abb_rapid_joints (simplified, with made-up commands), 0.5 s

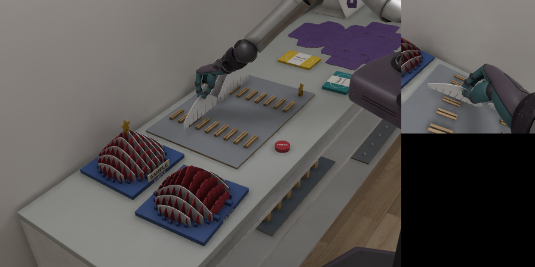R joints 0 79 41 78 34 -21 -60, 645 333 134, 8 26 -96, 93 33 17, 0, tips 15 38 124, 24 51 125, 6 52 126, -10 41 61, -21 40 55. Torso joints 867. Base. Camera -657 1034 997, 73 -38 -57, -51 -86 -7
MoveAbsJ [0.0,79.0,41.4,77.9,34.2,-21.2,-60.0], v10, fine, tool0;
g_MoveTo 0.0;
Set_thumb [15.2,37.8,124.5];
Set_index [23.7,51.3,125.3];
Set_middle [6.4,51.9,125.6];
Set_ring [-9.6,41.4,61.2];
Set_little [-21.5,40.4,55.3];
Set_torso [867.3];
Set_base [0.0,0.0,0.0];

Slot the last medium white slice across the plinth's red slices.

MoveAbsJ [-6.3,67.2,42.5,88.8,51.5,-36.9,-54.8], v200, fine, tool0;
g_MoveTo 0.4;
Set_thumb [15.4,43.3,122.6];
Set_index [23.6,49.0,124.5];
Set_middle [6.2,49.5,124.6];
Set_ring [-9.7,41.1,61.2];
Set_little [-21.1,39.9,55.6];
Set_torso [868.4];
Set_base [-0.1,0.0,0.0];
